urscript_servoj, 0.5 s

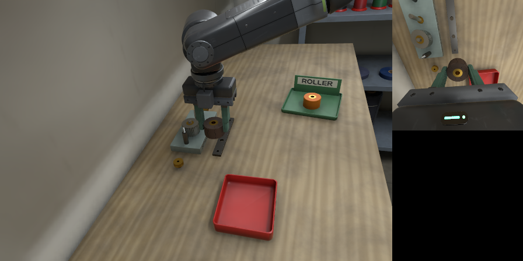R joints -17 48 60 0 72 -75, 666 118 118, 0 0 -100, -100 -4 0, 49. Torso joints 415. Base. Camera 461 625 526, 36 -71 -61, -93 -35 -14
servoj([-0.2990, 0.8314, 1.0538, -0.0014, 1.2512, -1.3129])
rq_move(141)
set_torso([0.415])
set_base([0.000, 0.000, 0.0000])

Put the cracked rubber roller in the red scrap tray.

servoj([-0.4881, 0.7385, 1.2346, 0.0015, 1.1661, -1.1254])
rq_move(163)
set_base([0.000, 0.000, 0.0001])
